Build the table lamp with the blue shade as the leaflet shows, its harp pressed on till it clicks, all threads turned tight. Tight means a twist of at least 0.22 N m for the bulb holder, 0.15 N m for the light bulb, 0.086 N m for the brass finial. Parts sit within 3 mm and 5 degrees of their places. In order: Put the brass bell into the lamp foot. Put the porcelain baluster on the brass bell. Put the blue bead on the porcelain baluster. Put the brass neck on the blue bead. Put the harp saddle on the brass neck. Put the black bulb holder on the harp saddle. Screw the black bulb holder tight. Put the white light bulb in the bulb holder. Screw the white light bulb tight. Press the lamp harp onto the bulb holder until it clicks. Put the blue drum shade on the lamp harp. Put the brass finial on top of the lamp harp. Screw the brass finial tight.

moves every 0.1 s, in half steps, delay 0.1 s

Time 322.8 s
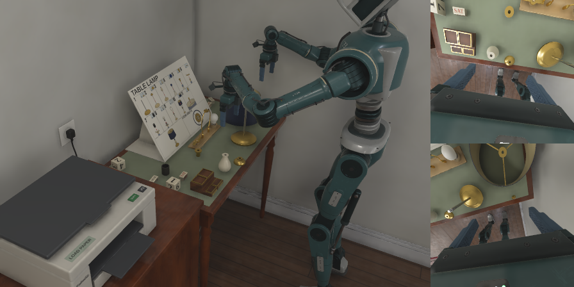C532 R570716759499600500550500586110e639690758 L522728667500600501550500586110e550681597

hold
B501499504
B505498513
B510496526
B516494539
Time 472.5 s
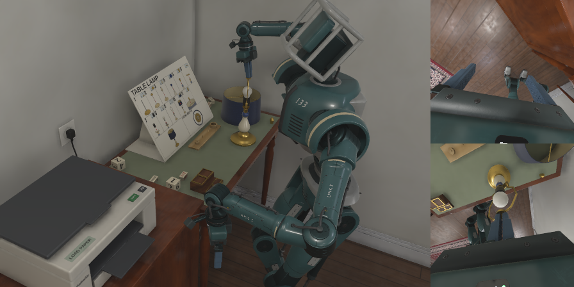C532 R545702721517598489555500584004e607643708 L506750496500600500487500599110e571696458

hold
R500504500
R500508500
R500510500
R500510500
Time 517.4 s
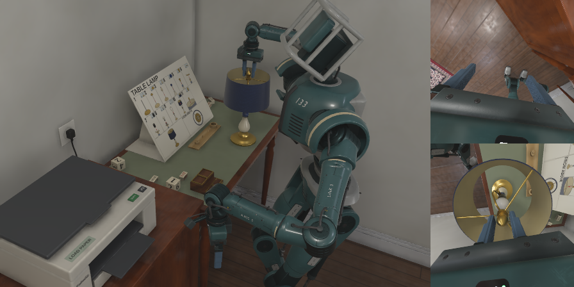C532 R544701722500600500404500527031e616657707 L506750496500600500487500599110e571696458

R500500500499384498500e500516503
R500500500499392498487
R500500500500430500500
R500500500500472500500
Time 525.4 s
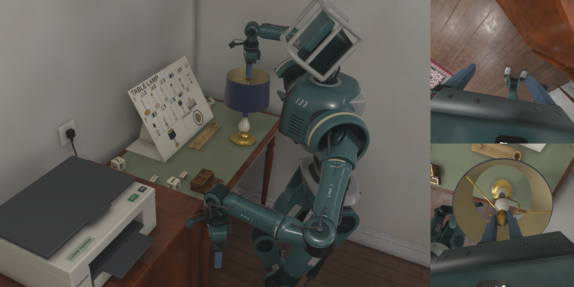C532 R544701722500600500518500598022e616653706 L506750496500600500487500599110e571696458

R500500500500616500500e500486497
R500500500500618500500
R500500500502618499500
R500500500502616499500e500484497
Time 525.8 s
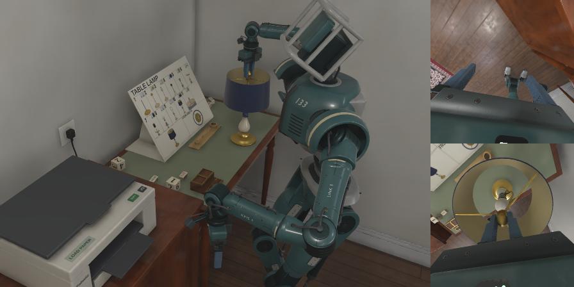C532 R544701722500600499580500561022e616650706 L506750496500600500487500599110e571696458

R500500500501616502500
R500500500501618502500
R499500498500618500500
R499500498500618500500e496482495
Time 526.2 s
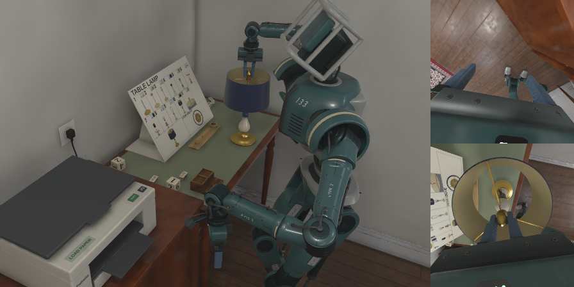C532 R544701722500600500596500472023e616645705 L506750496500600500487500599110e571696458

R500500500501618502500
R500500500501618502500
R500500500500610500500
R501500502500572500500
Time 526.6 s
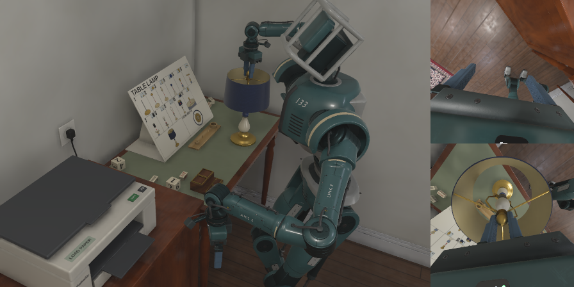C532 R543701722500600500545500411023e616640703 L506750496500600500487500599110e571696458

R501500502500530500500
hold
R500500500
R500500500500500500515
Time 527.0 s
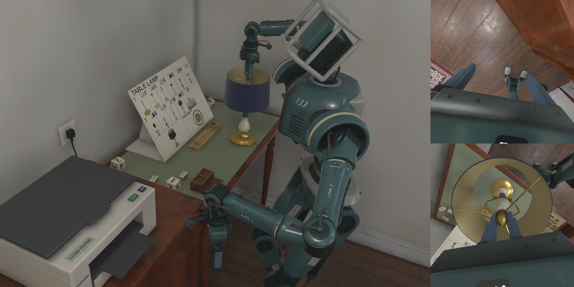C532 R544701722500600500533500406022e615639703 L506750496500600500487500599110e571696458

hold
hold
hold
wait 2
R500486500
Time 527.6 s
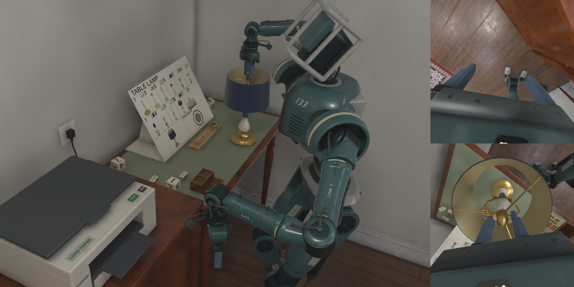C532 R544701722500600500533500406037e615639703 L506750496500600500487500599110e571696458

R500470500
R500446500e503496498
R498428494500496500500
R483420470500484500500
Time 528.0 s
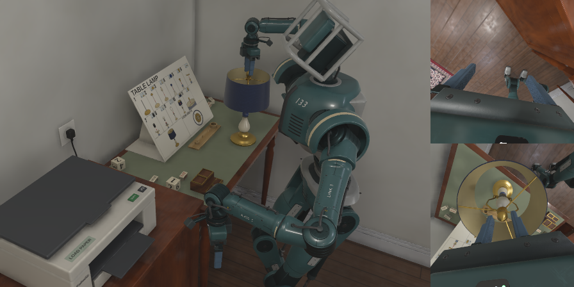C532 R544695722500600500533500406037e616638702 L506750496500600500487500599110e571696458

R468422444500470500500
R452438416500462500500
R443458400497460500500
R439478391497460500500e438478514
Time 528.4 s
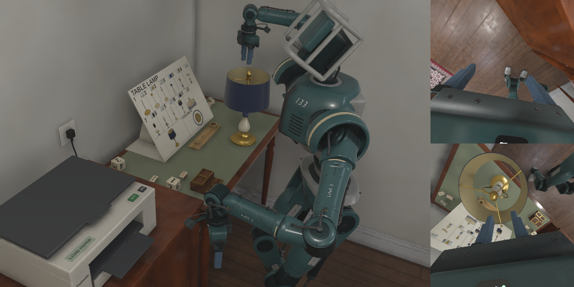C532 R538679711500600501550501413037e611636704 L506750496500600500487500599110e571696458

R438486389498460501500e432460503
R438492387500460500500e424458502
R437494385497460500500e409474508
R437498385497460500500e398484506
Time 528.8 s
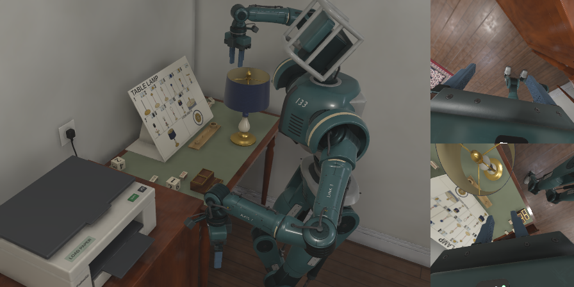C532 R525675689500600501572501431037e597629706 L506750496500600500487500599110e571696458

R436498388498460501500e397476492
R438500389498460501500e403458473
R440500393498462501500e409446455
R447500405497466502500
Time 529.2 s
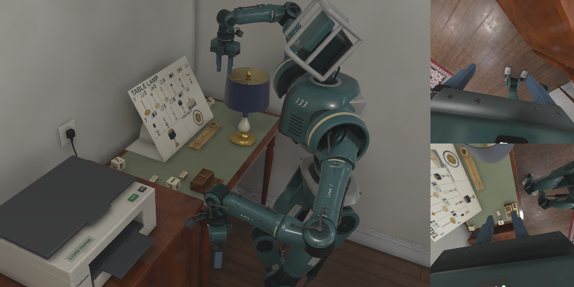C532 R512674666500600501589500455037e576623704 L506750496500600500487500599110e571696458

R455500419497472502500e433468460
R466500441496478501500e449482471
R477502460497486500500e463488477
R487502480498492501500
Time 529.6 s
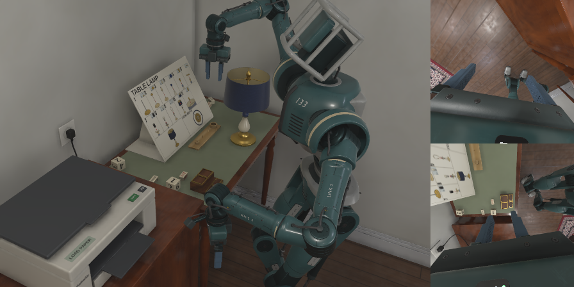C532 R503674649500600500597500474037e562615695 L506750496500600500487500599110e571696458

hold
R499500498
hold
hold
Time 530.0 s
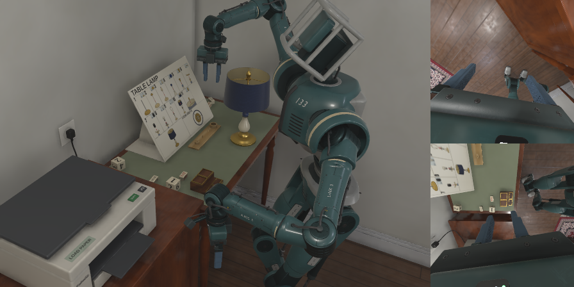C532 R501674646500600500598500478037e559614693 L506750496500600500487500599110e571696458

hold
hold
hold
hold
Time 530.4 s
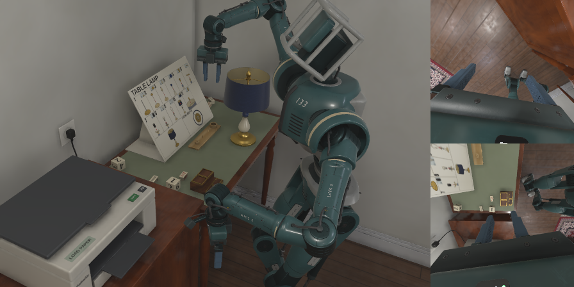C532 R501674646500600500598500478037e559614693 L506750496500600500487500599110e571696458

hold
hold
hold
hold
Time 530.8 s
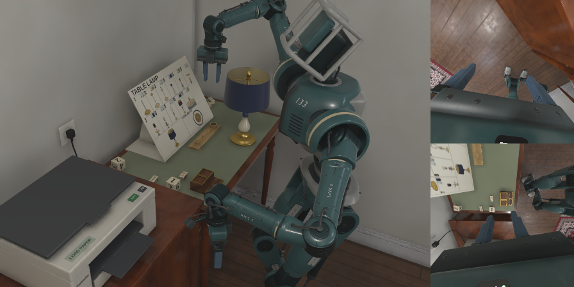C532 R501674646500600500598500478037e559614693 L506750496500600500487500599110e571696458

done
